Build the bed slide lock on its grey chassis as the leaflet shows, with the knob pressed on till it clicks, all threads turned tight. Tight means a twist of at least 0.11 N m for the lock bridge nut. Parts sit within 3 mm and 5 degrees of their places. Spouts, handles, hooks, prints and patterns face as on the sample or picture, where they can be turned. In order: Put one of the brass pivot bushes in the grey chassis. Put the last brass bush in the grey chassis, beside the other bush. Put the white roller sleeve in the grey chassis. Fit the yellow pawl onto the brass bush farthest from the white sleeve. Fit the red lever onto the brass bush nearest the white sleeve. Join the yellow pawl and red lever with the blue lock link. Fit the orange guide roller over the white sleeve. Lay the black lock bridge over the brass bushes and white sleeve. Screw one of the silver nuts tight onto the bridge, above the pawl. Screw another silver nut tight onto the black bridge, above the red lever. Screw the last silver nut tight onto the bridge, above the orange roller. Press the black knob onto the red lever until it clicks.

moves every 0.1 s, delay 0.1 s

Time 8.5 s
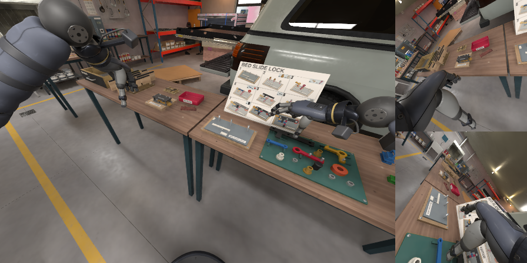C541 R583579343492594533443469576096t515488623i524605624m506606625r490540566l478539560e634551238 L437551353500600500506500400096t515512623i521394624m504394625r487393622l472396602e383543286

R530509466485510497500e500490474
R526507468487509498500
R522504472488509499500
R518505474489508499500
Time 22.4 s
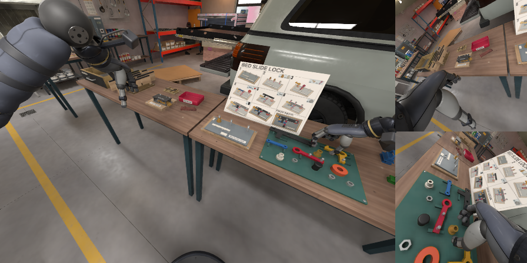C541 R626603338500600500441500580039t515520624i524573625m507574625r490540566l479539559e634554242 L437551353500600500506500400096t515512623i521394624m504394625r487393622l472396602e383543286

R499511500t500504500i500495500m500496500
R500509500i500495500m500496500
R500507500t500503500i500495500m500495500
Rt499503500i500495500m500495500
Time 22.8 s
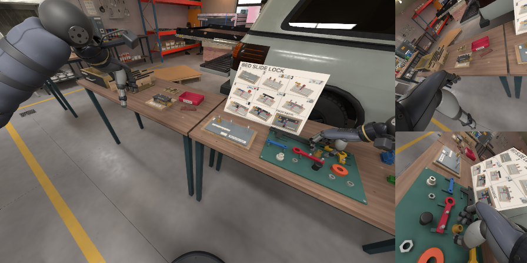C541 R625608338500600500441500580028t516525624i524567625m507568625r490540566l479539559e634554242 L437551353500600500506500400096t515512623i521394624m504394625r487393622l472396602e383543286

Rt499504500i500495500m500496500
Ri500495500m500495500
Rt500504500i500495500m500495500
Rt500504500i500495500m500495500
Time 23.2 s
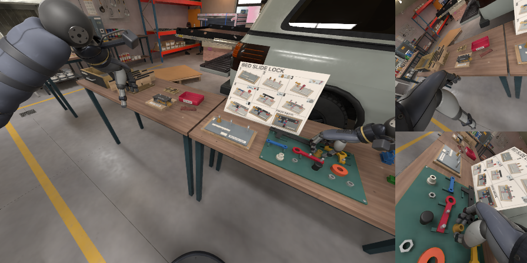C541 R625608338500600500441500580018t515529624i524562625m507562625r490540566l479539559e634554242 L437551353500600500506500400096t515512623i521394624m504394625r487393622l472396602e383543286

Rt500504500i500495500m500495500
Rt500504500i499495500m500495500
Rt500499500i499494500m499500500
Rt500502500i499499500m500499500
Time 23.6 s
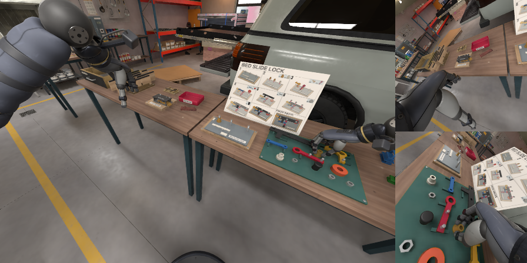C541 R625608338500600500441500580012t515531625i524556626m507558626r490540566l479539559e634554242 L437551353500600500506500400096t515512623i521394624m504394625r487393622l472396602e383543286

Rt501507498i499498499m500497498r500500499
R500498500t501512497i499498498m500494498r500500497l500500497
R500495500t501507498i500499499m500496498
R500488500t500507498i500498499m499495498r500500497
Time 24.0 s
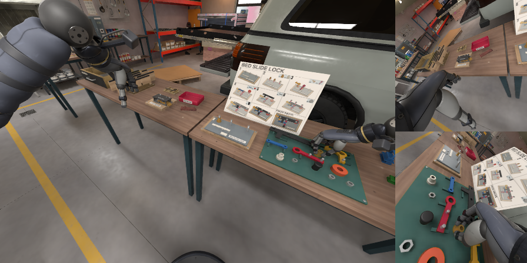C541 R625608338500600500441500580010t515532624i523555625m507558626r490540564l479539558e634554242 L437551353500600500506500400096t515512623i521394624m504394625r487393622l472396602e382543286

R499481500t500508498i500497499r500500497l501501498
R497473502500501500500t500509498m499494498l501501498
R491468505m500494497r500500497l501501498
R477474513500502500500m500493497r500500497l500500498
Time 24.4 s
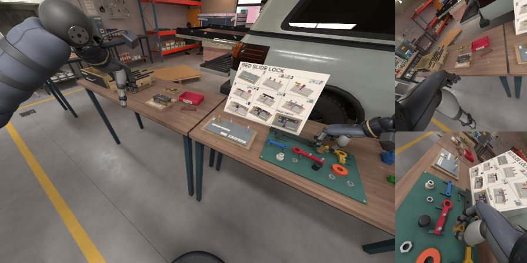C541 R624598339500600500441500581008t516533624i524554625m506559626r490540561l479540555e633554243 L437551353500600500506500400096t515512623i521394624m504394625r487393622l472396602e382543286

R463483520500503500500t499508498l500500498
R456491524500503500500r500501497l500500498
R454495526500504500500e494512529
R454498526500504500500e492509530
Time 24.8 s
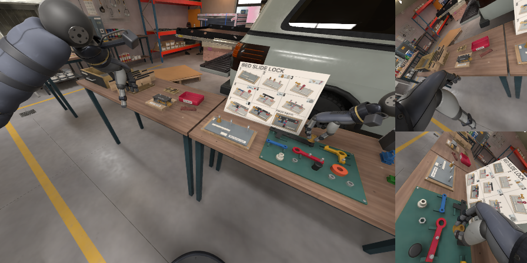C541 R609592347500600500445500583008t515533624i524554625m506558626r490540558l479540552e632560253 L437551353500600500506500400096t515512623i521394624m504394625r487393622l472396602e383543286

R454497526500504500500r500501499l500501499
R454498525500505500500
R454498525500505500500
R454498525500505500500r500501499
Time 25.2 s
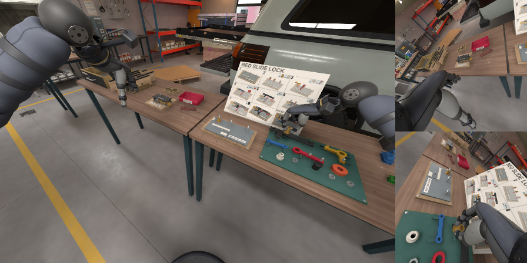C541 R589591358500600499451500587008t515533624i524554625m506558626r490541557l478541551e626564268 L437551353500600500506500400096t515512623i521394624m504394625r487393622l472396602e383543286

R454497525501505500500
R454497525501504500500
R454498525500504500500
R454498525500504500500
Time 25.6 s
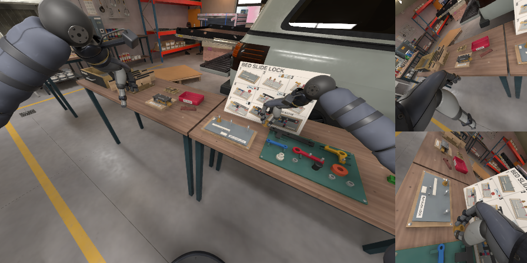C541 R569590370500600500456500590008t515533624i524554625m506558626r490542556l478541551e616566284 L437551353500600500506500400096t515512623i521394624m504394625r487393622l472396602e383543286

R455498525501504500500
R455497525501504500500
R457498524500503500500t498509497i500499500r499501499e467495529
R464503520500502500500t499511497m500492497
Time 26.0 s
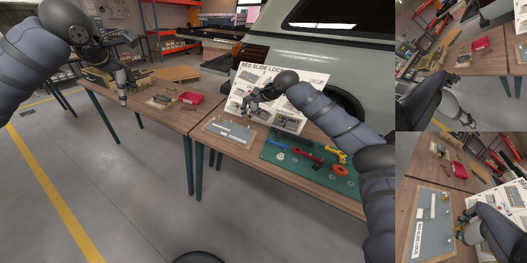C541 R550589381499600500462500592008t515533624i524554625m506558626r490542556l478541551e601566299 L437551353500600500506500400096t515512623i521394624m504394625r487393622l472396602e383543286

R474509514t499509497
R486512507t499510497i499498499m499491496
R496511502
R500507500
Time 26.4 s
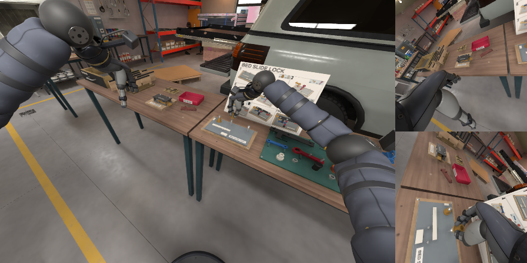C541 R540592386500600499463501593008t515533624i524554625m507559626r489543556l478542551e596567302 L437551353500600500506500400096t515512623i521394624m504394625r487393622l472396602e383543286

Ri500499500
R500500500
hold
hold
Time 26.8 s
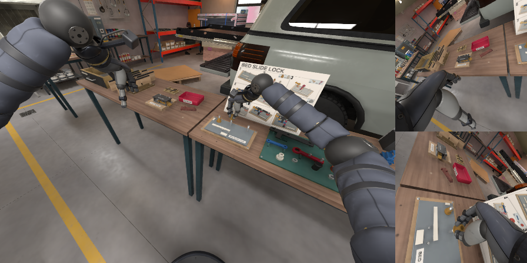C541 R540594386500600500463500593008t514533624i524554625m506559626r489543556l478542551e596568302 L437551353500600500506500400096t515512623i521394624m504394625r487393622l472396602e383543286

hold
R500499499
R500499499501500500500
R499501499503501499500
R498503498504501498500m500490495
